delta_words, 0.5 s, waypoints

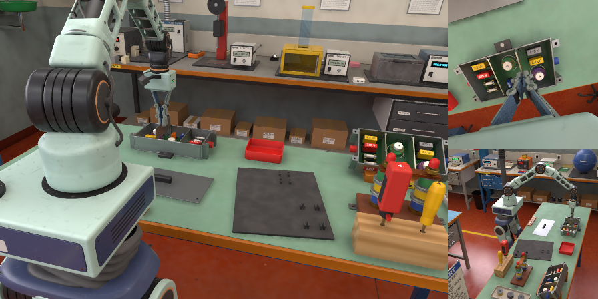R -211 456 1125, 0 100 0, -97 0 25, 2. Base. Camera 555, 1 45 89, 100 -3 0

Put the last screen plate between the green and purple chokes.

R down 9 tipaway 0 close 2 B500500500
